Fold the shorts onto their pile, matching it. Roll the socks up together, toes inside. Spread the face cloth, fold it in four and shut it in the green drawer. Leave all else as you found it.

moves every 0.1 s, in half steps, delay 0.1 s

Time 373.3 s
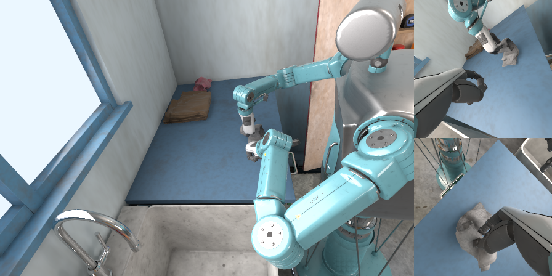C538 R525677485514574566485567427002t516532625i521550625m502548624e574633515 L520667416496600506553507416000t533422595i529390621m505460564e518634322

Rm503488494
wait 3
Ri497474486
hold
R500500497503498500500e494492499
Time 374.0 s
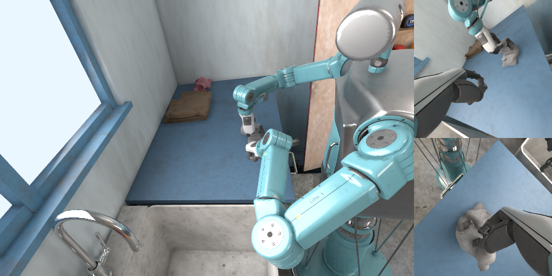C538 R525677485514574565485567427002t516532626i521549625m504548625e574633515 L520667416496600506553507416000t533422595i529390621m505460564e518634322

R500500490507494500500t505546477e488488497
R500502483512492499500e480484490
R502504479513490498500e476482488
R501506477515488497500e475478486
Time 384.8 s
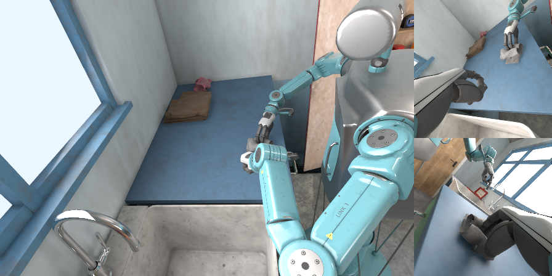C538 R536691477471587461447451431024t515527624i521565626m504566625e624633532 L514662398497600506546507412000t533422595i529390621m505460564e527623300

R496504495492502506500t500503500i500494499m500495500
R495504494496500505500t500504500i500493500m500494500
R495506494t500504500i500494500m500494500
R495504494t500504500i500494500m500495500
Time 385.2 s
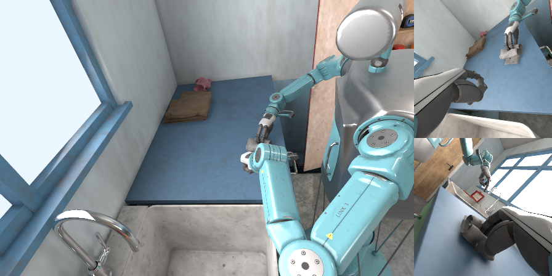C538 R535691476467584457449446434014t515531624i521559626m504560626e625636530 L513662398497600506546507412000t533422595i529390621m505460564e527623300

R495504494t500504500i500492499m500494499
R496504495t500505500i500492499m500493499
Rt500505500i500492499
Rt500501500i499497499m500494500
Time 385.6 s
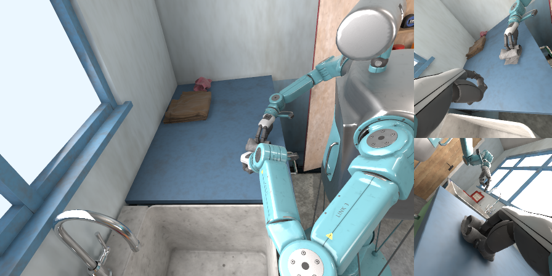C538 R535691475466584457449446434008t515532625i522555627m504556626e624637529 L514662398497600506546507412000t533422595i529390621m505460564e527623300

R499504498499500498500m500493499
Rm500492499
R500506500t502519494i499486495m501494496
Rt504533487i498477490m501490493
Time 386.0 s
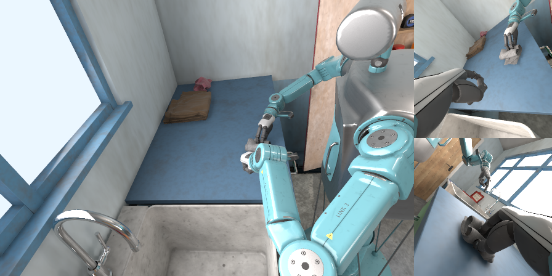C538 R534691475467584457449445434007t515531625i521555626m503552627e624637529 L514662398497600506546507412000t533422595i529390621m505460564e527623300

Rt506544478i497470485m502486490
Rt506542478
hold
Rt506542478i496471484
Rm504485492
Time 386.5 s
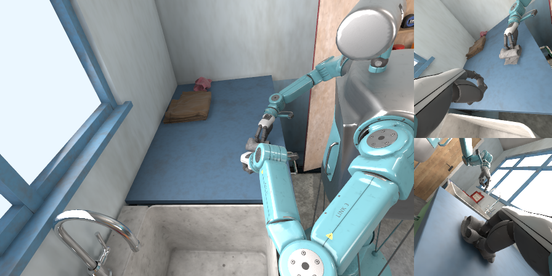C538 R534691475467584457449445434003t514534625i521552626m501552626e624637529 L514662398497600506546507412000t533422595i529390621m505460564e527623300

R500504500502500499500t506542478
R498498501506500495500
R498494501513498491500
R500488500516496488500m502484491
R500486500518496487500
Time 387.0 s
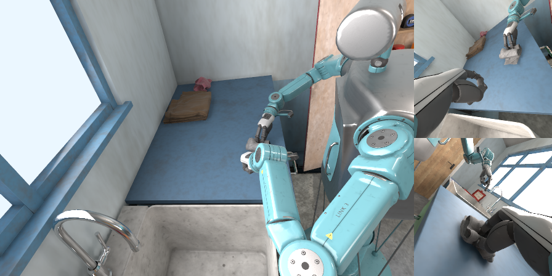C538 R534690475470587460447450431003t515534625i522551626m503553626e623635531 L514662398497600506546507412000t533422595i529390621m505460564e527623300

R499484498519496486500t506543478
R498484497521496485500
R496484498521496485500
R496484498523496484500e468476506
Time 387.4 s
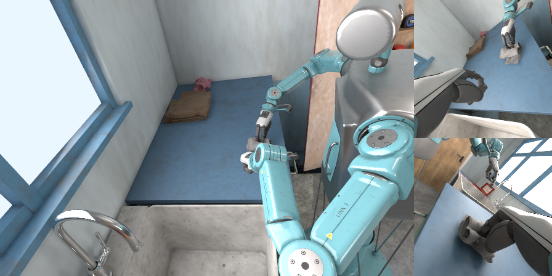C538 R535687475480594473445466423003t515533625i522551626m504552626e618628533 L513662398497600506546507412000t533422595i529390621m505460564e527623300

R496486495523494484500e464480504
R495486494524494485500
R496486491524492485500
R495486489525492484500
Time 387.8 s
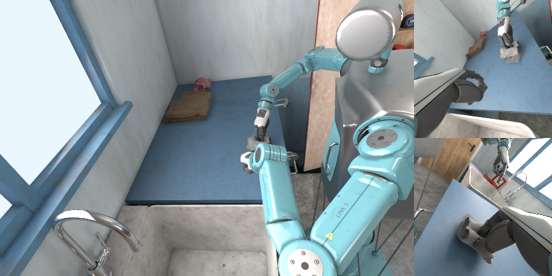C538 R534685475492599489446486417003t515533625i522551626m504552625e610624534 L513662398497600506546507412000t533422595i529390621m505460564e527623300

R493488488525492484500
R492490486525494484500
R492492486527494486500
R492494486527492486500
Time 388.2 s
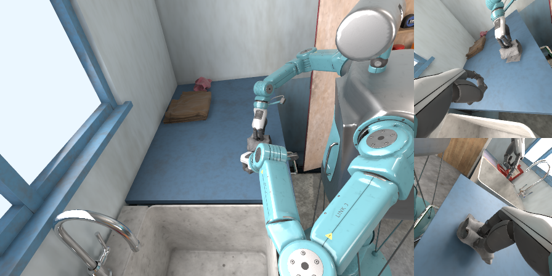C538 R533682473504600507450508414003t515532625i522550626m504551625e599624532 L513662398497600506546507412000t533422595i529390621m505460564e527623300

R494494485527492486500
R494494485525492487500
R494496485525492490500
R493496483525492490500m501487493
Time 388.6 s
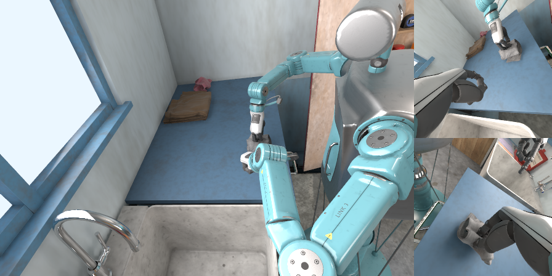C538 R532681471513595527457530415003t515532626i522550625m504550625e587623527 L513662398497600506546507412000t533422595i529390621m505460564e527623300

R493498480525490490500
R493498480522490489500t505545477
R493498480520492490500
R494500482520494490500
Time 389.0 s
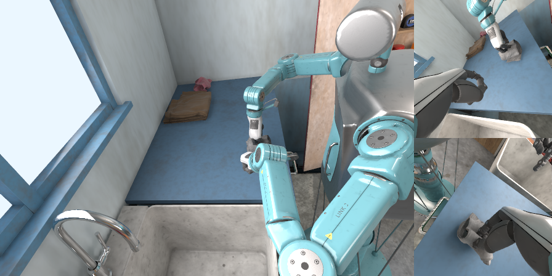C538 R531680468518588544466548419003t516532626i522549625m505550624e575622520 L513662398497600506546507412000t533422595i529390621m505460564e527623300

R494500482520494493500
R494500485517494493500
R496500491509496496500
hold
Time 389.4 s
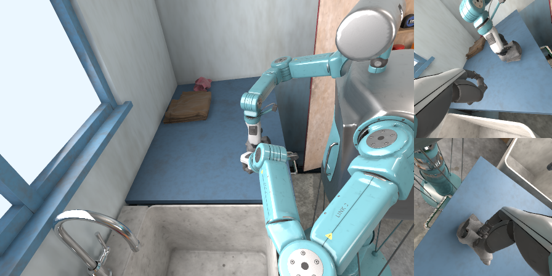C538 R530679465521580557472561425003t516532626i522549625m506550624e566621513 L513662398497600506546507412000t533422595i529390621m505460564e527623300

hold
hold
hold
hold
hold
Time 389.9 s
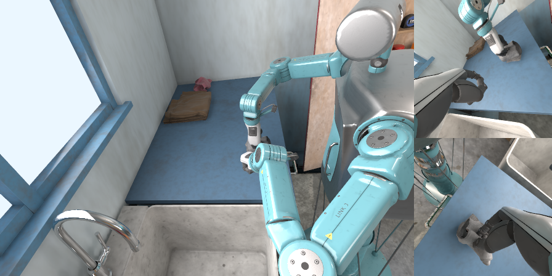C538 R529679464521579558473561426003t516532626i522549625m506550624e566621512 L513662398497600506546507412000t533422595i529390621m505460564e527623300

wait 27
R498498494506498498500
R495496486510496497500
R492496479514494495500e469488468
R494496478514494495500
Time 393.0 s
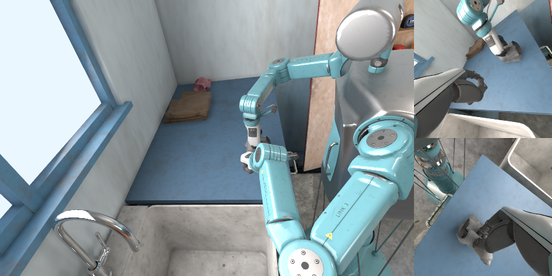C538 R529679463520577561475564428003t516532626i522549625m505549624e563621510 L513662398497600506546507412000t533422595i529390621m505460564e527623300

R494496478514494495500
R494498478516494495500
R491500474515492497500
R492502471513492498500
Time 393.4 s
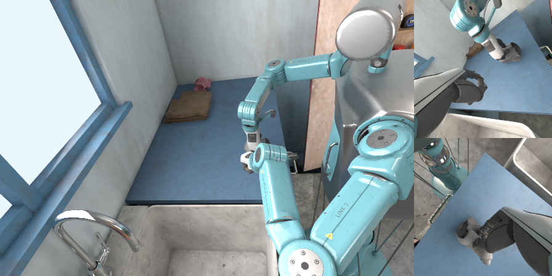C538 R527678459520569570480573434003t516532626i522549625m505549624e557619501 L514662398497600506546507412000t533422595i529390621m505460564e527623300

R492506471510492497500
R490508473510490497500
R492510479510490497500
R494512482509492499500
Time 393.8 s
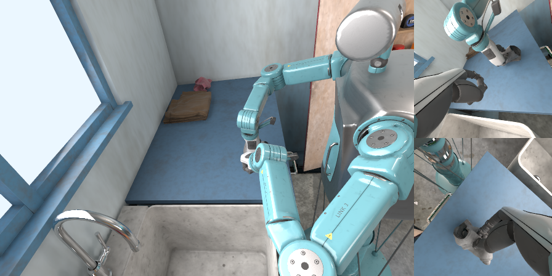C538 R525679453517562577486579440003t516532626i522549625m505549624e552619492 L513662398497600506546507412000t533422595i529390621m505460564e527623300

R496512488504494499500
R496512491503494500500
R498514494502494499500
R498514494502496499500
